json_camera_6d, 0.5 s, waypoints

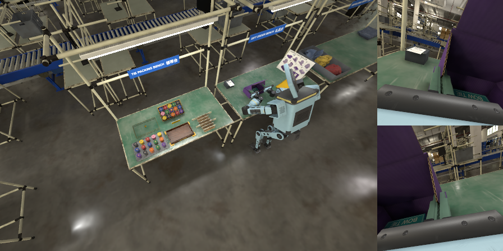R 1079 -597 2222, -41 -76 50, 91 -36 20, 2. L 872 -506 2175, -46 -75 48, 88 -43 18, 2. Base. Camera 2548, -4 -52 -85
{"right": {"position": [1.079, -0.597, 2.222], "rotation": [-0.024, -0.538, -0.843, 0.910, -0.361, 0.204], "gripper": 0.002}, "left": {"position": [0.872, -0.506, 2.175], "rotation": [-0.070, -0.505, -0.860, 0.885, -0.430, 0.180], "gripper": 0.002}, "base": [0.000, 0.000, 0.000]}

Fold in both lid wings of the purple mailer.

{"right": {"position": [1.080, -0.597, 2.222], "rotation": [-0.019, -0.543, -0.839, 0.912, -0.354, 0.209], "gripper": 0.059}, "left": {"position": [0.869, -0.505, 2.177], "rotation": [-0.075, -0.506, -0.859, 0.878, -0.443, 0.184], "gripper": 0.000}, "base": [0.000, 0.000, 0.000]}
